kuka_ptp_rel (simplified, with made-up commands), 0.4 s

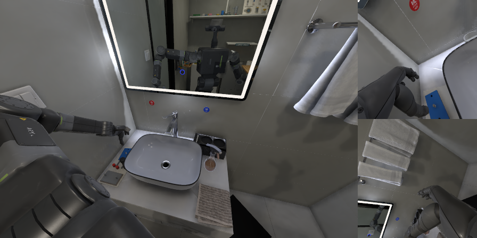R joints -6 32 45 120 93 -70 74, 385 -362 1127, 41 91 9, 85 -35 -38, 96, tips 15 -12 123, 21 106 124, 4 106 125, -13 107 122, -28 104 102. L joints 12 102 -59 91 34 -18 89, 315 677 861, 3 6 -100, -79 -61 -6, 75, tips 15 -2 124, 23 -92 125, 6 -92 125, -10 -40 66, -21 -39 60. Torso joints 334. Base. Head 35 36. Camera 68 52 1440, 65 47 -60, 58 -82 -1

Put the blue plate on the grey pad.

R: PTP_REL {A1 0.05, A2 0.09, A3 0.05, A4 0.07, A5 0.02, A6 -0.02, A7 0.16}
L: PTP_REL {A1 -14.34, A2 -6.54, A3 21.71, A4 -0.62, A5 4.45, A6 -22.49, A7 3.59}
L: GRIP(75.0)
